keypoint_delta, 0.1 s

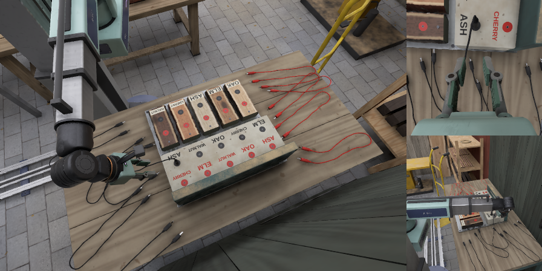R -183 639 172, 45 86 24, 46 0 -89, 30. Base. Camera 1606, -1 91 41, 100 1 0

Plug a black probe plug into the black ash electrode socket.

R429551460531468525536468528 B500500500
